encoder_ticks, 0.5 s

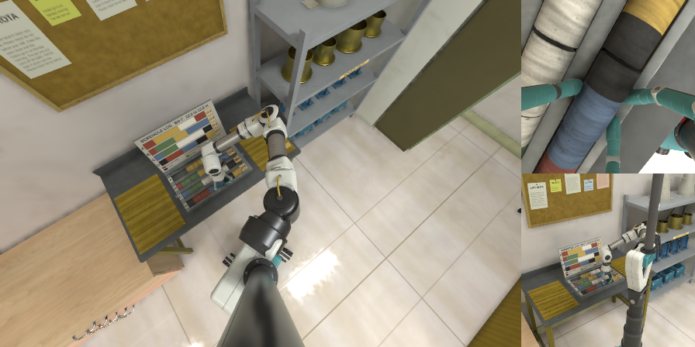R joints 76 58 -109 103 -108 63 72, 421 -260 38, 2 -2 -100, -94 35 -3, 41, tips 0 -35 199, 16 16 197, -16 16 197. Torso joints 512. Base. Head -57 68. Camera 7 -58 1183, 20 -31 -93, -84 -55 0
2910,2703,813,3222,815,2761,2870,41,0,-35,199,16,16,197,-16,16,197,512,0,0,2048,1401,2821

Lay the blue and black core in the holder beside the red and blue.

2910,2703,814,3218,817,2761,2866,46,0,-38,199,18,17,198,-19,18,197,512,0,0,2048,1402,2821
